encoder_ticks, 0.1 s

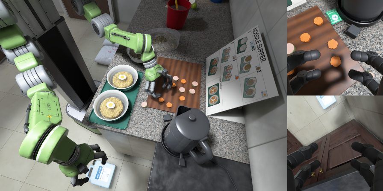R joints 28 0 73 42 132 135 29, 534 -424 914, 16 -5 -99, 28 96 0, 59, tips 18 -38 147, 18 37 147, -18 37 147, -18 -37 147. L joints -19 -11 70 50 26 -85 113, 629 2 881, 56 -21 -80, -36 -93 0, 47, tips 18 32 131, 18 -31 131, -18 -32 130, -18 32 130. Torso joints 657. Base. Camera 714 -385 1488, -23 46 -86, 89 45 1
2362,2052,2881,2530,3548,3582,2377,59,18,-38,147,18,37,147,-18,37,147,-18,-37,147,1830,1918,2846,2612,2342,1081,3329,47,18,32,131,18,-31,131,-18,-32,130,-18,32,130,657,0,0,2048

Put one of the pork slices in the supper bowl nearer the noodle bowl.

2362,2052,2881,2530,3548,3582,2377,60,18,-38,147,18,38,147,-18,38,147,-18,-38,147,1916,2023,2792,2538,2417,1090,3198,47,18,32,131,18,-31,131,-18,-32,131,-18,32,130,657,0,0,2048
